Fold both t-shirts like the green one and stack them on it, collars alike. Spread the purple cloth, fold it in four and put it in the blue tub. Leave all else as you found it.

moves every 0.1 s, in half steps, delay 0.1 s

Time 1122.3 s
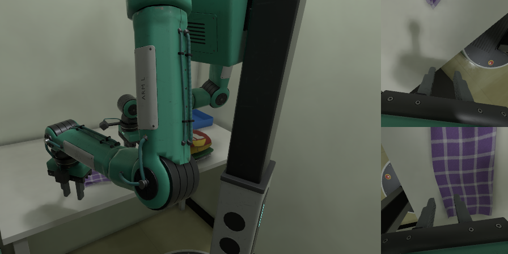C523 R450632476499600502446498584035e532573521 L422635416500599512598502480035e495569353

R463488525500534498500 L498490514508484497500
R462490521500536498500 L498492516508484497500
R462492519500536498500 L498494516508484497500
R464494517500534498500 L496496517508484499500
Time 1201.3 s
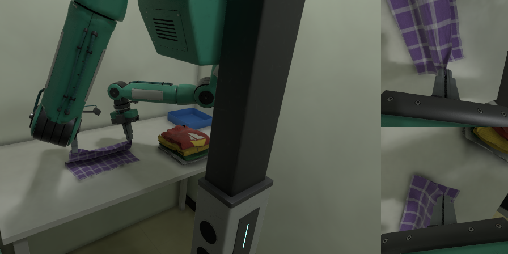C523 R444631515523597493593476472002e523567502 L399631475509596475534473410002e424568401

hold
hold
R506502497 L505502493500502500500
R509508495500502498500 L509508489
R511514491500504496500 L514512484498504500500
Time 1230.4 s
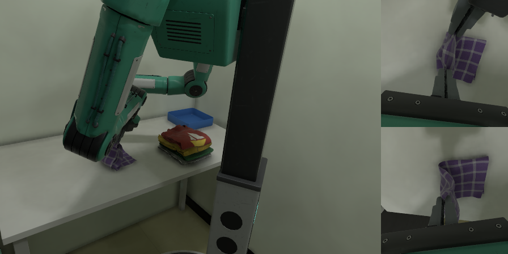C523 R421623505502591459572527564004e513568535 L437624490464593510563517575002e450570392

R523524525495504505500 L523522523497498504500
R523524521495502505500 L521524522
R521526520497502504500 L520526518498498502500
R516526518 L518526516
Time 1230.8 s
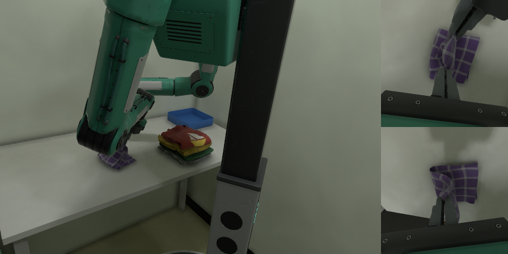C523 R426629511498590456572532562004e520568537 L441630495461592507562520576002e454570399

R514524512500502502500 L515522510
R509516509 L511516507498500500500
R504508503 L506508501
R502500500500500500500 L502502500500500500500
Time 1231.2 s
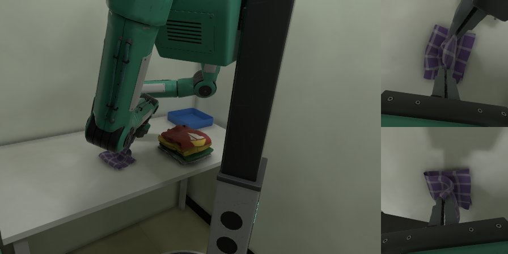C523 R428633513497590456572532561004e522568537 L443634497461592506562521576002e457570403

hold
hold
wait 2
R497490494 L499488494
R493480491502498498500 L495478489502500500500
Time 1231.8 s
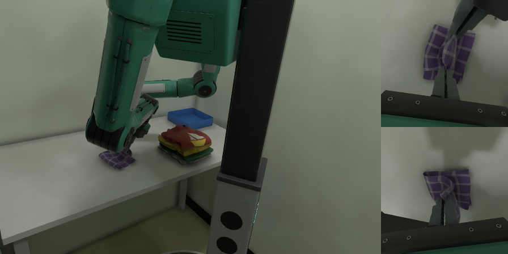C523 R428633513498590456572532561004e522568537 L443634498461592507562521576002e457570402

R488468485505498495500 L490468483504502498500
R485462480505498495500 L485464478503502496500e474498471
R483464474507498493500 L483464474503502496500
R478466472509496493500 L480466472505502495500
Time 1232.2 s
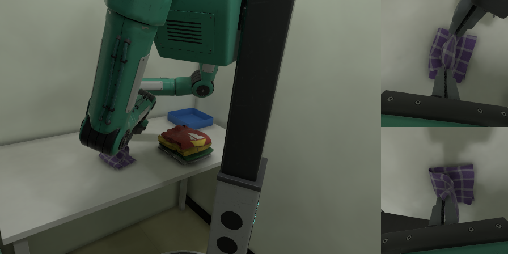C523 R426627510500591458572529563004e519567537 L441628495462592509563518576002e453570398

R476468471509496491500 L478468470505502495500
R474472469509496491500 L476474469505504495500
R472476467511496491500 L474478467507504493500
R471480463511494491500 L471482463507504493500
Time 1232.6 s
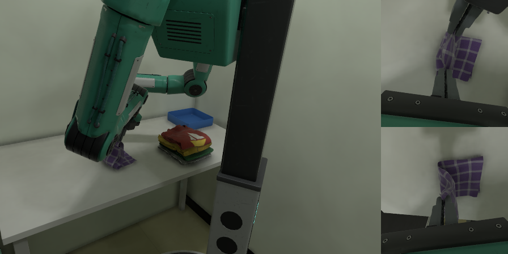C523 R421621504507593464572520566004e510567535 L436621489466593514565513575002e449570389

R469486462511494491500 L471488461505502493500
R469494463509496493500 L471494463505502495500
R472502465507498493500 L474504465503502496500e479490458
R474510465505498495500 L474512465503502496500
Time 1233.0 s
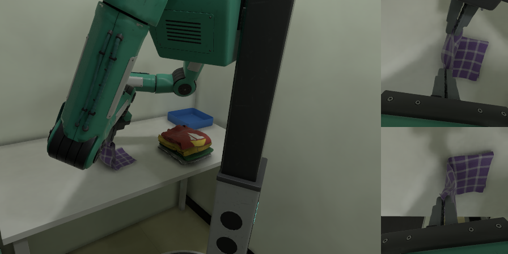C523 R413618496516595472571509570004e495566528 L429619480471594520567505574002e444568376

R474516467505498495500 L476518469
R478522468 L478522470502502498500
R481520476 L483522476
R488516483502500500500 L488516483502500500500
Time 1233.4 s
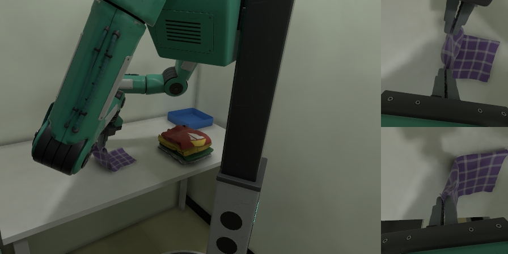C523 R408622489519595475570504571004e489565524 L424623475473594521568503573002e442567371

R500508496500500502500 L500508496
R509502511497500504500 L509504507498498502500
R519502522495502507500 L519502520495498505500
R523504525493504507500 L525504525495498505500
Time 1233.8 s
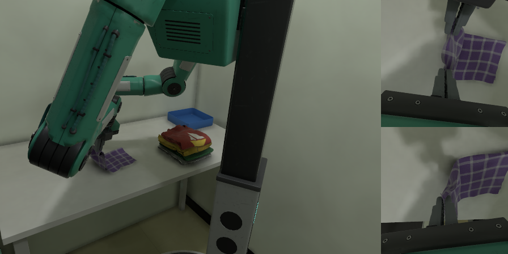C523 R407624488518595475570505571004e489565523 L423625473473594522568503573002e443567369

R526508527491504507500 L528506527495498505500
R526510527491504509500 L525510525495498505500
R526512527493504509500 L523512523495496505500
R523516523493504507500 L523516523495496505500e511506537
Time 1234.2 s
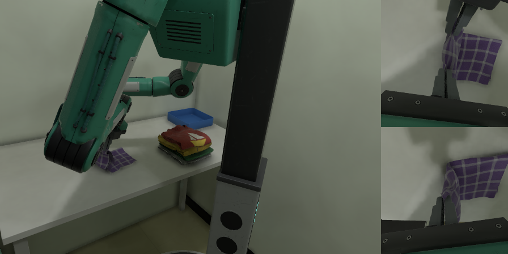C523 R412626494512594469571513569004e497567527 L428627479469594517567509574002e446569377

R521520524493504507500 L523520523495498505500e511504537
R521526524493504507500 L521524522497498504500e514504535
R521526524493504507500 L523526521497498504500
R523526521493502507500 L523526519495498505500
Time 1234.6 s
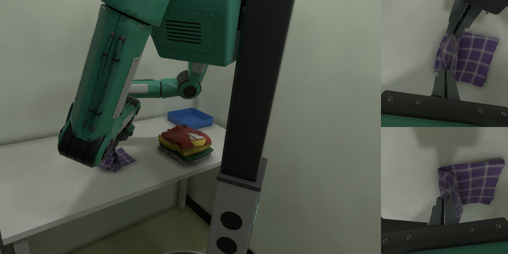C523 R417632500506592462573522565004e507568530 L432633485465593513564514575002e450570387

R521524522495502507500 L521524520495498505500
R521526522495504507500 L521524522497498504500
R519524520495504507500 L521524520497498504500
R519520520495502507500 L518520518
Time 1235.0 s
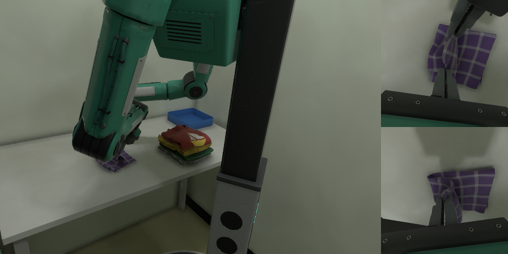C523 R421638505501591458573529562004e514569532 L437638490462592509563519576002e454571395

R514514514497502504500 L516514514498498502500
R511512509496502502500 L513510508
R506506503 L506506503
R502500500500500502500
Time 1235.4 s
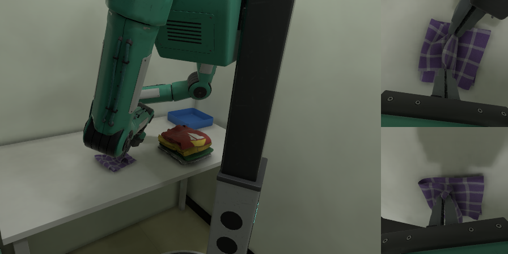C523 R424641508498589455573533561004e516569533 L439642493460591507562521576002e457571399

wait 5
R500498498
hold
hold
R504500501 L504500500
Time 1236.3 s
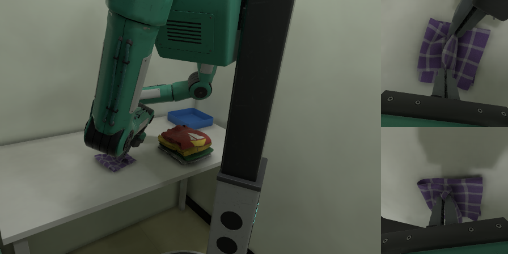C523 R424641508497589455572533561004e517569533 L440642493460592507562521576002e457571399

R506504503 L506504503
R509506507 L509508507498500500500
R511508511 L511508509
R514508512 L513508510
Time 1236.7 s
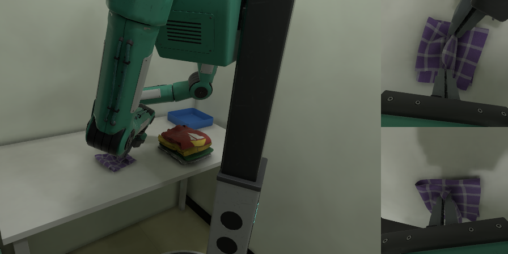C523 R425642510497589455572533561004e518569533 L441643494460592506562522576002e458571402

R516508514502500498500 L516508512
R516506514 L516508512
R516506514 L516506512
R514504512 L514504512
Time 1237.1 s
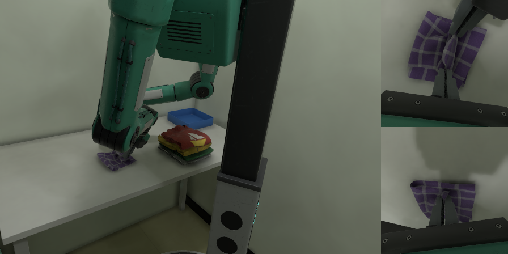C523 R428644513498589455573532561004e520569535 L444645498460592506562522576002e461570405

R514502512e508496513 L513504510
R511502511e506496513 L511502509
R507500507 L509500507
R502498502
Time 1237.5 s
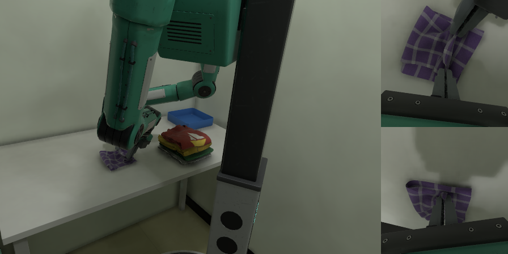C523 R431646516498589455573532561004e521568537 L446646500460592506562522576002e462570408

hold
R502498498
hold
hold
